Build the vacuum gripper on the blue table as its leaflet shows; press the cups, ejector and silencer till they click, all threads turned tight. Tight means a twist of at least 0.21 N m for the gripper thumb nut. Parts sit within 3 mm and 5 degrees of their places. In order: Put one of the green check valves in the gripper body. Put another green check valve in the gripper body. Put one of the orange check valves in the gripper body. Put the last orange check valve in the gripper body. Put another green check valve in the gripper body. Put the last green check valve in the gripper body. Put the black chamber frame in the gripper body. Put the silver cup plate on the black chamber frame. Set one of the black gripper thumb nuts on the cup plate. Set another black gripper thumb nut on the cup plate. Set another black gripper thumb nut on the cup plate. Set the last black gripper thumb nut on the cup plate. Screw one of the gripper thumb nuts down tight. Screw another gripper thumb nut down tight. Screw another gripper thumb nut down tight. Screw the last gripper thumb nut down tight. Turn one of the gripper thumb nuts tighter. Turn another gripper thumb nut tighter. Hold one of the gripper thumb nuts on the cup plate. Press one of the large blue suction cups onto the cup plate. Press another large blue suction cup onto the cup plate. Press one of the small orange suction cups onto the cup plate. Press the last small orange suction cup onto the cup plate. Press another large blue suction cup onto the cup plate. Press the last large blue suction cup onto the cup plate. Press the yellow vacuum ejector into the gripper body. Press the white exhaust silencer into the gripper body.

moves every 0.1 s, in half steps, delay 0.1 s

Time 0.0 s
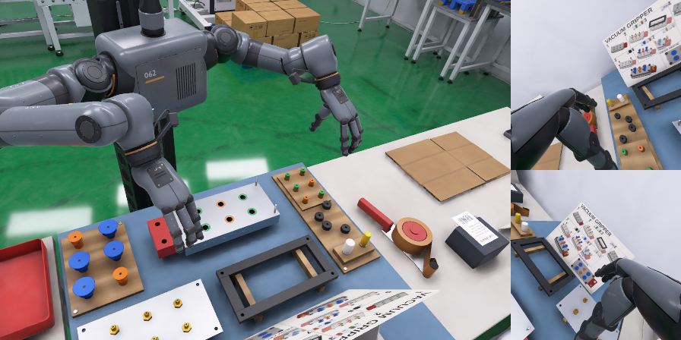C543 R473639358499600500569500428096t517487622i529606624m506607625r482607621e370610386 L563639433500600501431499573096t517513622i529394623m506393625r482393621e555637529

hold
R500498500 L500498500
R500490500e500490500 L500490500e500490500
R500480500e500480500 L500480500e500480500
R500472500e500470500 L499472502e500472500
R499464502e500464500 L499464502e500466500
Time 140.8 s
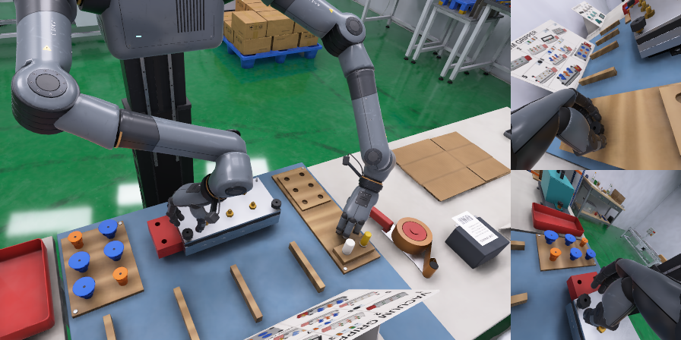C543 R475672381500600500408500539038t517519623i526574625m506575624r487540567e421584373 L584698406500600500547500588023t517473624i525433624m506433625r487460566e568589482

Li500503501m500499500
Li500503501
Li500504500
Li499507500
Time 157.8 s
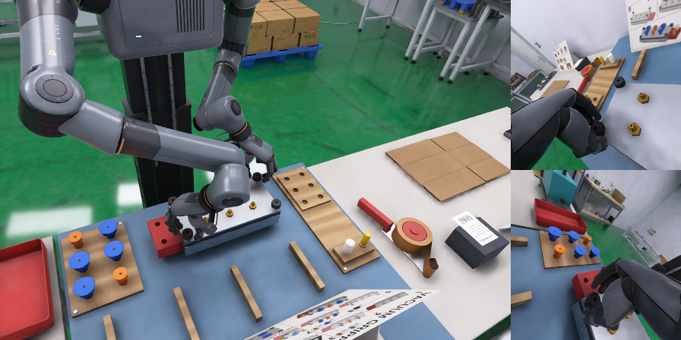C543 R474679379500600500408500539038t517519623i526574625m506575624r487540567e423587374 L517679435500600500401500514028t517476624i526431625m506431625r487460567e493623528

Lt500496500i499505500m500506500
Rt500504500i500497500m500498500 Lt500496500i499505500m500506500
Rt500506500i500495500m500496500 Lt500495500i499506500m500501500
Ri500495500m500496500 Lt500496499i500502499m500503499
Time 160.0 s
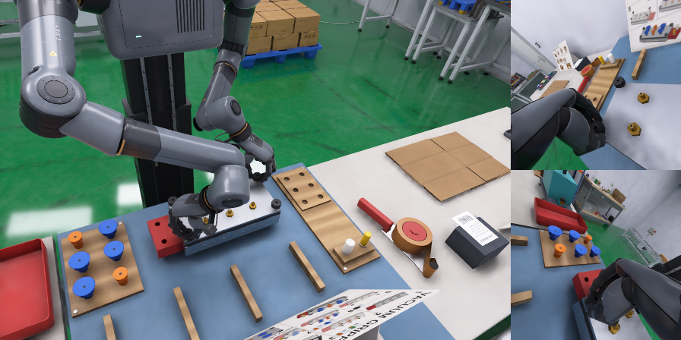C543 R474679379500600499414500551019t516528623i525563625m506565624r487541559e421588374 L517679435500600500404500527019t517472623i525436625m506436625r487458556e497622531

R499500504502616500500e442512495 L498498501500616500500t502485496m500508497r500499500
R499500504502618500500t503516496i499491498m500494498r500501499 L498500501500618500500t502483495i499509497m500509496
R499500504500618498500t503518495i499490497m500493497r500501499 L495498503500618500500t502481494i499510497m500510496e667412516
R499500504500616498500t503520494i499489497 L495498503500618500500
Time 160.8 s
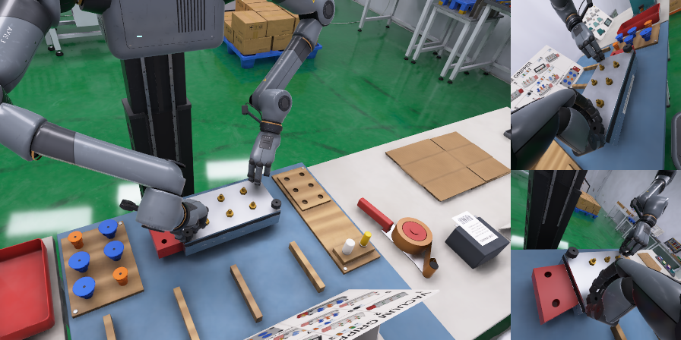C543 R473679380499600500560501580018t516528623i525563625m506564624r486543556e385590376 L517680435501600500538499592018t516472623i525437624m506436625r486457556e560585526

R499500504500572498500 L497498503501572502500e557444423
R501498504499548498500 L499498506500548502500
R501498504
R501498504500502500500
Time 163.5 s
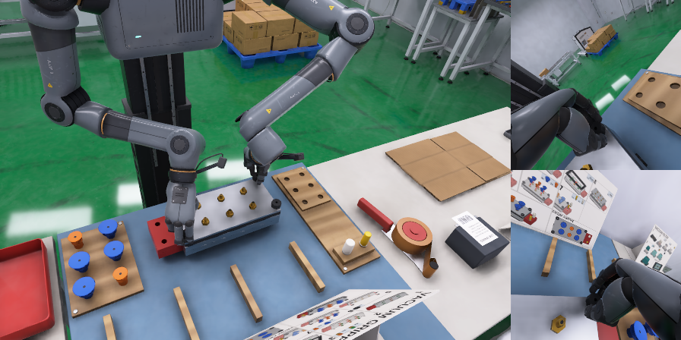C543 R474679379501600500495500400023t517524624i525563625m506565624r486543556e392631439 L518679435500600500521500402023t517474624i525435625m506435625r486457556e567579463

Rt501498500i500504500m500503500 Lt501502500i500496500m500496500
Rt501494499i501509500m500508500r500498504 L500500500500500500500t500506500i501493500m500491500r500502504
Rt500495499r500499505 Lr500503506
Rt499498500m500504501r500499505 L498498500t499503500m500496500r500502507
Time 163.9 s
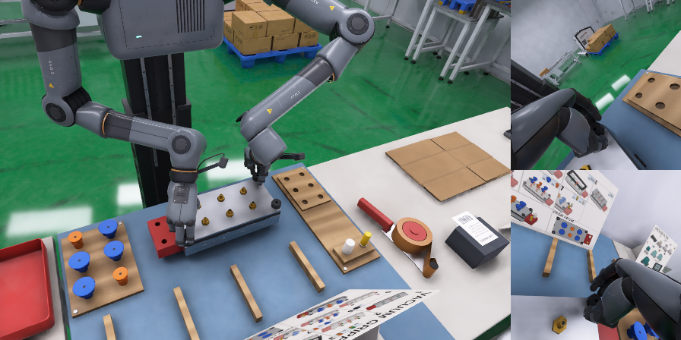C543 R475679379500600500495500400034t518520623i526571625m506572624r487542559e392631439 L519679436500600500521500402034t518479624i526429625m506428625r487459560e567579463

Rr500499506 Lr500501506
Rr500499505 Lr500500504
Rt500501500r500499504 Lr500500503
hold
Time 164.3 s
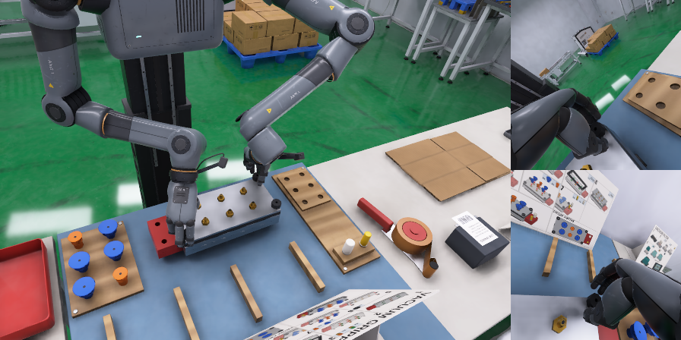C543 R475679379500600500495500400035t517520624i526573625m506572625r487541566e392631439 L519679435500600500521500402035t517480624i526428625m506427625r487460566e567579463

Rr500500501
Rr500500501
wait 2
R498502500500470500500 L500500500500470500500
R496506501500422500500e416478454 L500500500500422500500
R493506503498392500500 L500500502500392500500
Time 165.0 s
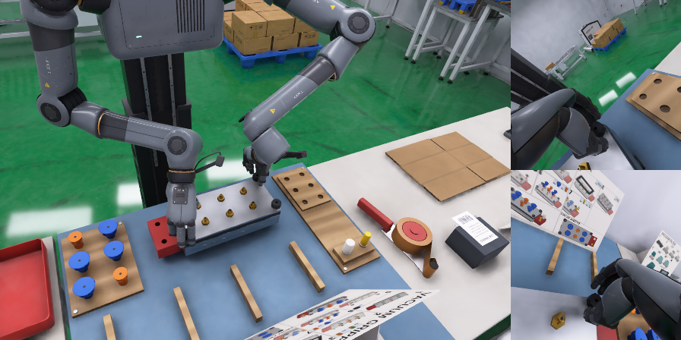C543 R474680379500600501521501402035t517521624i526573625m506572625r487540567e384630435 L519679435501600500546499411035t517479624i526428625m506427625r487460567e569579468

R495502503498384500500e396442400 L500500502500384502500
R500498502500382500500 L500500502500384502500
R500498502502380500500 L500500502500382502500e517470588
R500498500502388499500 L500500502500388502500
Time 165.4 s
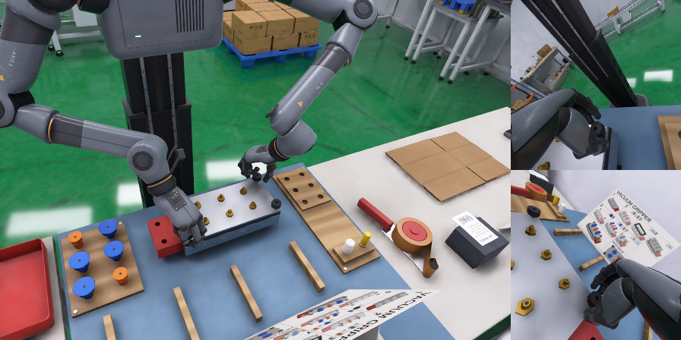C543 R474680380499600500589501454035t517521624i526573625m506572625r487541567e367615410 L518679436501600501597499477035t517479624i526428625m506427625r487460567e573575486

R499498498502400499500 L500500500498400501500
R497496497502410499500 L500500500498408501500
R495496495500422498500 L498500501498420501500e492498570
R495496495500432500500 L498498501498432501500
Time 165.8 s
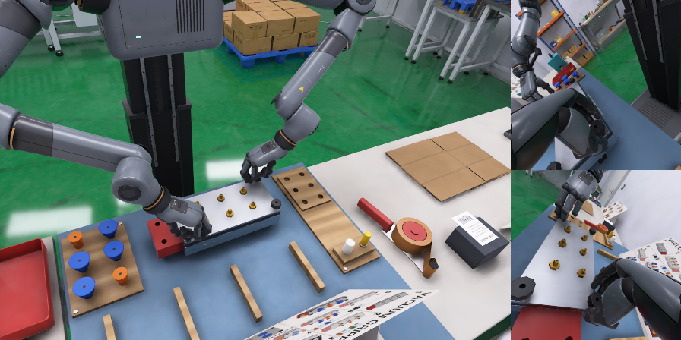C543 R474680380500600499598500519035t517521624i526573625m506572625r487541567e371593384 L518679435501600501590499544035t517479624i526428625m506427625r487460567e573571501

R497498497501436502500 L496498501498436501500
R499498498501436502500 L496500501498436501500
R502496500502432500500 L494500501498434501500e451556595
R502496500502428500500 L498500501498430500500e442558591
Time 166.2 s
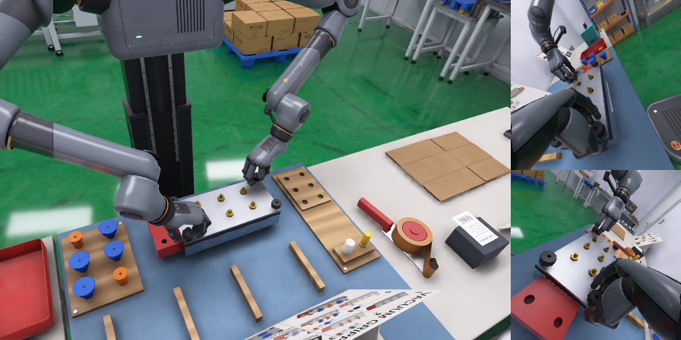C543 R473680379500600499578501562035t517521624i526573625m506572625r487541567e382585375 L518679435499600502560499580035t517479624i526428625m506427625r487460567e566580518

R500496500502424500500 L496500499498426500500
R500498500502414500500 L497500497498414500500
R502496499500400500500 L500500500499398498500e344606599
R502498499500390502500 L505500503499388498500
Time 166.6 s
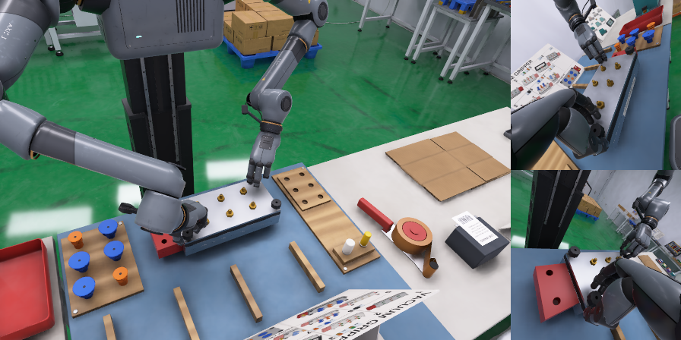C543 R473679379501600500526500597035t517521624i526573625m506572625r487541567e396587372 L517679435498600501501499600035t517479624i526428625m506427625r487460567e543598538

R502498499500384502500t500502500i500497500m500498500 L506502501499384498500t500497500i500501500m500503500e295598541
R500498498500382502500t500506500i499494500m500494500 L502502500500380498500t500494500i500505500m500506500e297586498
R499500498500382502500i499494500 L500500498500380498500
R500500498498382501500t500505500i499493500m500494500e574488509 L500500498500382498500t500494500i500505500m500506500e337554433
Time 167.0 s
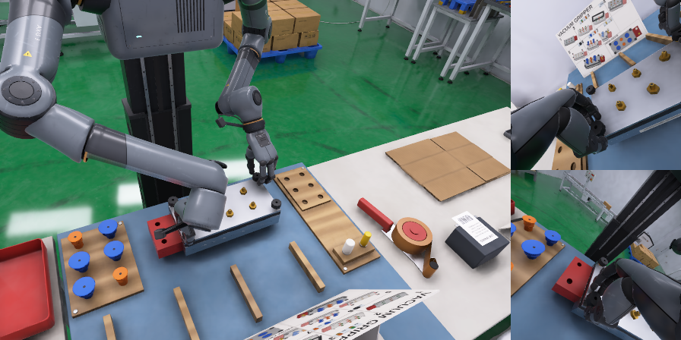C543 R474679379501600500444500583026t517525624i525568625m506568625r487541567e416587373 L518679435498600499424499565027t517475624i526431625m506432625r487460567e502616540

R502500499498384501500t500505500i499493500m500494500 L498500500502384499500t500495500i500505500m500506500e400548417
R502498500500420502500t500499500i499493500m500494500 L498498500502420499500t500500499i500505500m500506500e464534436
R504500501500468502500t500503499i500497499m500498499 L500500498500468498500t500497499i500501500m500502499
Rt500511497i500495498m500496498r500500498 L500500500t501490497i500503499m500506497r500500499
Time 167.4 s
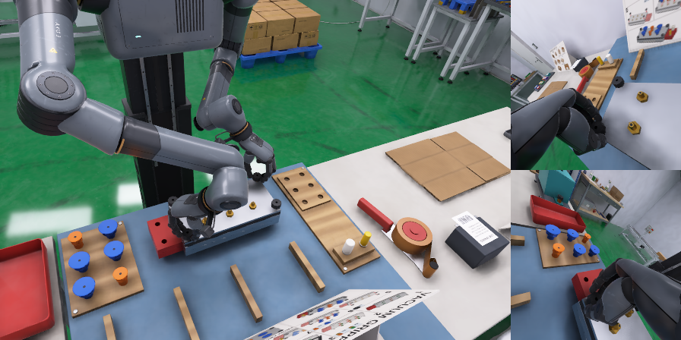C543 R474679379500600501408500539021t517525624i525563626m506564626r487541567e424585374 L518679435499600499401499514022t517474624i525435625m506436626r487460567e490622528

Rt501519495i499492497m500493496r500500497 Lt502481495i500505498m500507496r500500497
R500500500500502500500t501520494i499490497m500491496 L498498500500502500500t502479494i499508497m500509496
R500498500500538500500t501520494i499489497m500490496r500500497 L500498498500538500500t502482495r500500497
R500498502500584500500t501515496i499491497m500492497r500500497 L500498500500586500500t501487496i500506498m500507497r500500497e598468564
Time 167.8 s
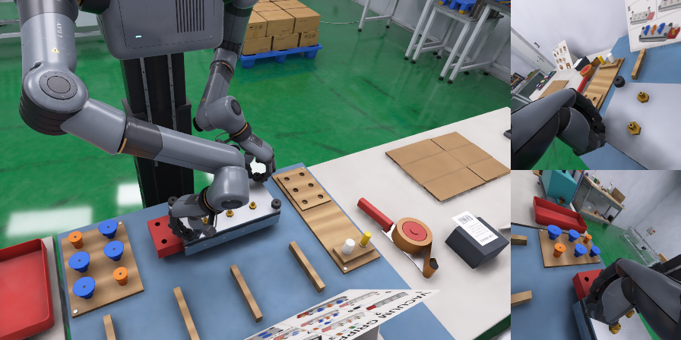C543 R474679379500600500413500549019t517528623i525563625m506564625r487541564e423586374 L517680435499600500403499524019t516471623i525435624m506436625r487460564e493621531

R500498502500612500500 L500498500500612498500t502485496m500508497r500500497
R500498502500616500500t502517495i499491497m500491497r500500497e430506490 L500498500500618500500t502483495i499507498m500509496r500500497e659434551
R500498500500616498500t502519494i499490497m500490496 L498498500500618500500t502481494i499508498m500510496r500500497
R502498500500616498500t502520494i499489497r500500497 L498498500500618500500e682406493
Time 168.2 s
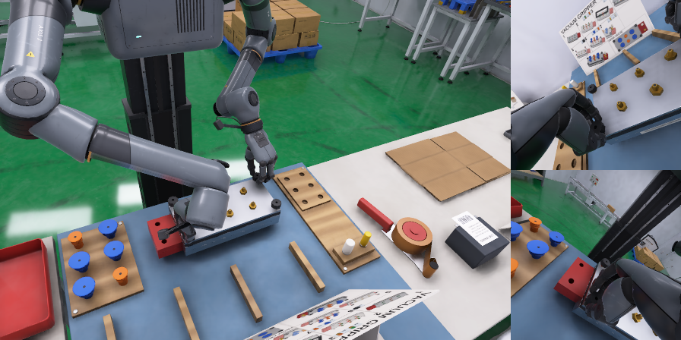C543 R473679379500600499479501598019t517528623i525563625m506564625r487541560e408588372 L517680435500600501454499589019t517471623i525435624m506436624r487460560e524609542

R500500500500616498500r500501497 L496498499500618502500r500499498
R500500500502616499500e400492507 L498498501500618502500r500499498
R500500500502602499500 L500496502500602502500e625404414
R500500498500584498500t502520494r500501499 L500496500501582502500e582428420
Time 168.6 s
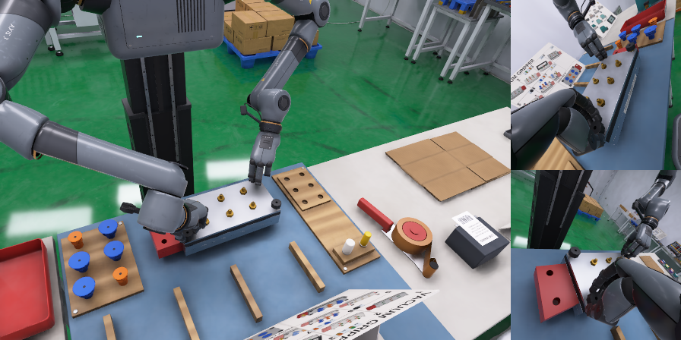C543 R473679379499600500558500582018t517528623i525563625m506563625r487542557e388587374 L518680436501600500536499593019t516471623i525436624m506436625r487459557e558587528

R499500498499572498500 L498498500501572502500r500499499e563440422
R500502498500568498500 L500498502500568502500e552446418
R502502500500566500500e448522531 L501498502500566500500e542450417
R500500500500566500500 L500498500502564500500t503484495i499507498m500509496r500499500
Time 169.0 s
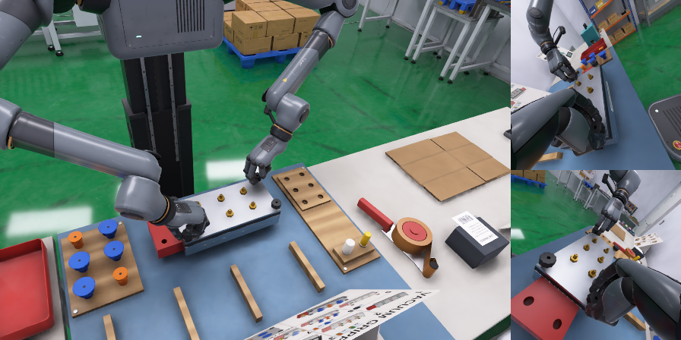C543 R474679379499600500591501542018t517528623i525563625m506563625r486542557e377587377 L518680436500600500577500563018t516471623i525435624m506436625r486458557e570576511

R500500500500566498500e445556561 L500498500502566499500t503482495i499508498m500510496e522476425
R502502500499574498500t501517495i499490497m500492497r500501500 L501498502502576499500
R502502500498584500500t501519494i499489496m500491496 L501498502502584500500
R502502500498594500500 L500500502504594501500i499509497
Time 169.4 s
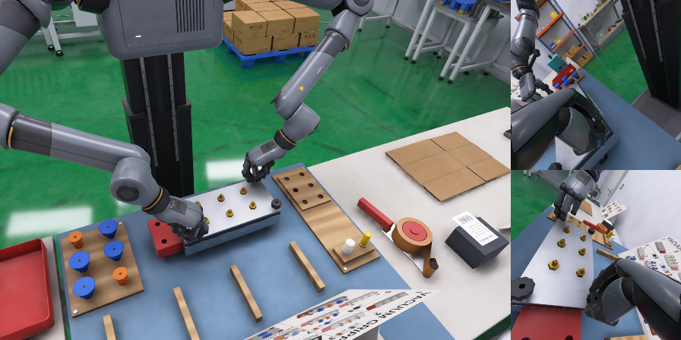C543 R474680380500600501599500488018t517528623i525563625m506563625r486543556e367602394 L518679435501600499599499514018t517470623i525435625m506436625r486457557e573574496

R502502499498606500500t502520494 L500500502502606500500
R500502498498614500500 L501500502502614500500
R500500498500618500500e567590637 L501500502502616499500e484526410
R500500498500620502500t501512497i500494498m500495498 L500500500500616498500t502489497i500505499m500506498
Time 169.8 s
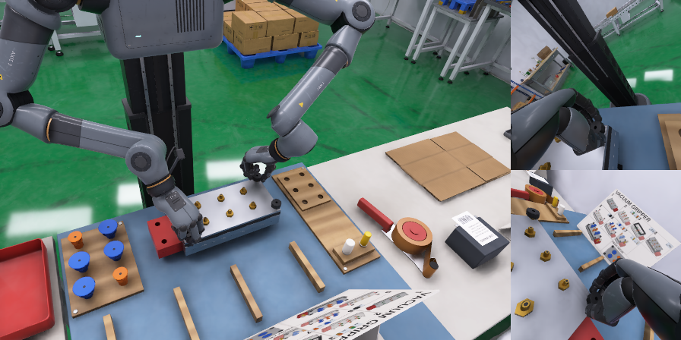C543 R474680380501600501560501420018t517527623i525563625m506563624r486543556e373624424 L518679435500600499577500437019t516471624i525436624m506436625r486457557e571580479

R501502496500618502500t500502500i500499500m500499500e608552593 L500500500500616498500t501498500i500501500m500501500
R500500498498600501500t500499500i500501500m500501500 L500500500500600498500t500501500i500499500m500499500
R500500502498556501500t500499500i500502500m500502500 L500500500501554496500t500501500i500498500m500498500
R500500502500518502500t500499500i500502500m500503500 L500500500500516498500t500501500i500497500m500497500
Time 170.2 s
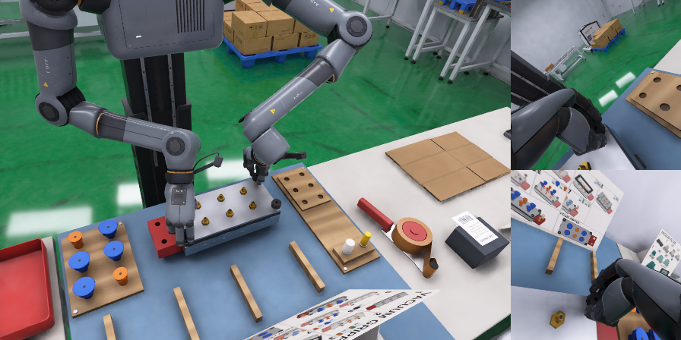C543 R474680379501600500496500400023t517525624i525564625m506564625r486543556e391631439 L518679435500600500522500402023t517473624i525434624m506434625r486457557e567583466

Rt500499500i500502500m500503500 Lt500501500i500497500m500497500
Rt500494500i501509500m500507500r500499503 Lt500506499i501494500m500493499r500501503
Rt500494499i501508500r500498506 Lt500507499r500501505
Rt500497500m500505500r500497506 Lt500505500m500496500r500501505
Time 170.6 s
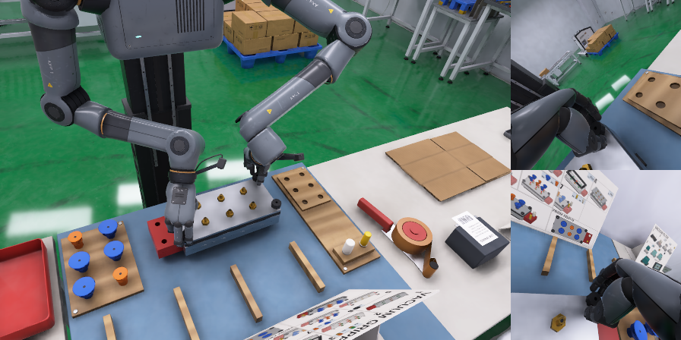C543 R474680379500600500495500400034t517520624i526571625m506570624r487542559e392631439 L518679435500600500521500402033t517478623i526429624m506428624r487458559e567583466

R502502500r500498506 Lt500501500r500501505
R502502500t500502500r500499505 Lr500501505
Lr500501504
Lr500501503
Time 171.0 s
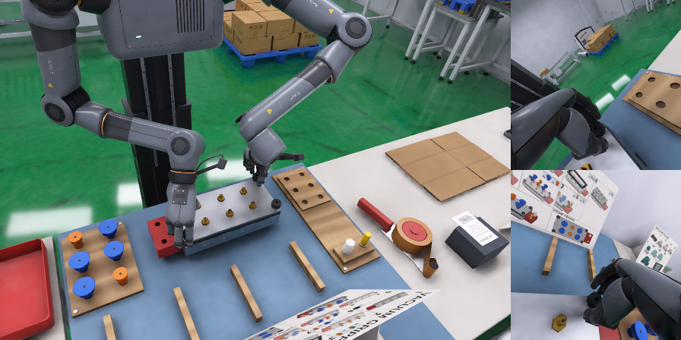C543 R474680379500600500495500400035t517520624i526573625m506572625r487540566e392631439 L518679435500600500521500402035t517479623i526427624m506427625r487459565e567583466

hold
R500500500500496500500 L500500500500496500500
R500500500500460500500 L500500500500460500500
R500500500500416500500e414476445 L501500502500416500500e519488552
R498500501500390500500 L501500504500390500500
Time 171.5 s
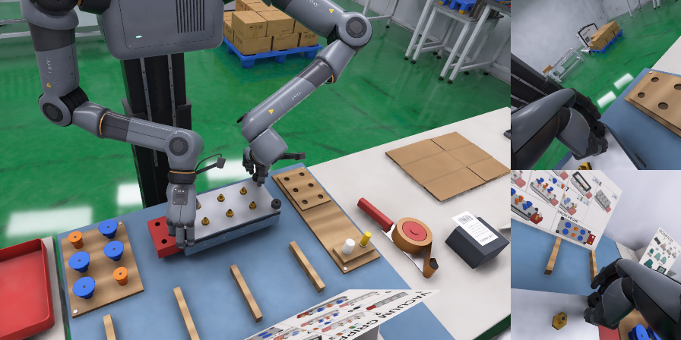C543 R474680379500600500515500401035t517521624i526573625m506573625r487540566e383629434 L518680435500600500540500408035t517479623i526427624m506427625r487460567e569582471

R497500503500382500500e402440393 L500498502500382502500
R500498502500382500500 L500498502500382502500
R500498502500380498500 L502500500500382502500
R500498500500390498500 L500500500500392502500e509466578
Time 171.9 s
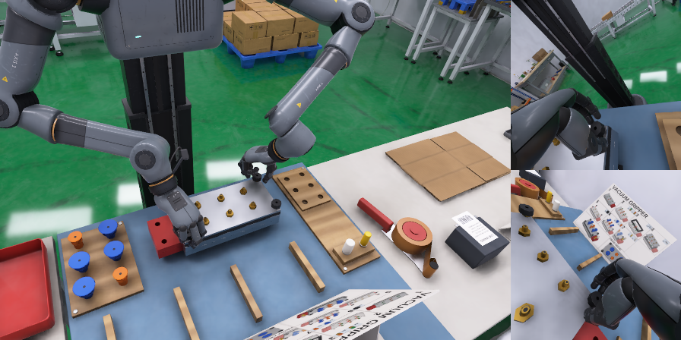C543 R474680380499600500585501448035t517521624i526573625m506573625r487540566e367614408 L518679436501600501596499471035t517479623i526427624m506427625r487460567e572577490

R497496497502402499500 L500500500498402501500
R495498497502412500500 L500500500498410500500
R495498495502422500500 L498500501498420501500e488502571
R497498495502428500500 L496498501498428501500
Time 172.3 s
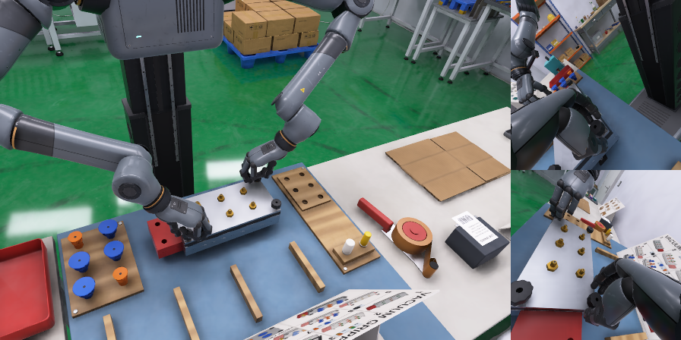C543 R474680380500600499599501516035t517521624i526573625m506573625r487540566e372592383 L519680435501600502591498541035t517479623i526427624m506427625r487460567e572574504

R499496498500430500500 L495498503498432501500
R498496500502432500500 L496498501498432501500
R500496500502430500500 L496498501498430501500e441560595
R500496500502430500500 L498500501498430500500e433560587
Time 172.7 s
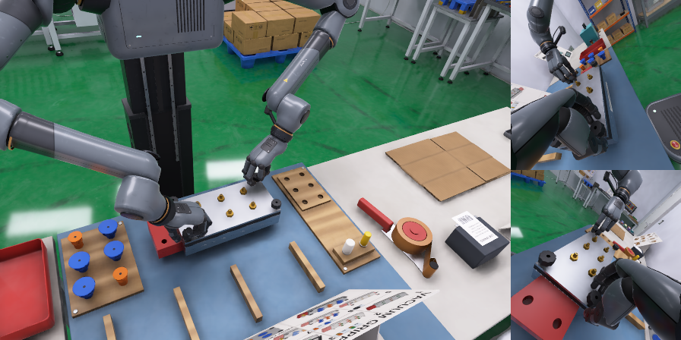C543 R473680379500600500579500562035t517521624i526573625m506573625r487540566e384585374 L518679436499600502560499580035t517479623i526427624m506427625r487460567e563583522

R500496500501422502500 L496500499499424498500
R500498498500406502500 L497500497499406498500e358600600
R502498499500392500500 L502502499499390498500
R502498500500384502500 L506500501499382498500e288602558
